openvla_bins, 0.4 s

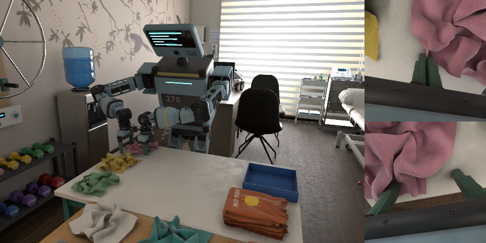R -335 160 1585, 2 96 28, -36 27 -89, 99. L -209 182 1517, -3 95 31, 35 -27 90, 3. Base. Camera 1420, 2 -96 -28

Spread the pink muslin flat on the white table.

127 122 126 128 133 130 232 128 128 128 128 128 128 13 128 128 128
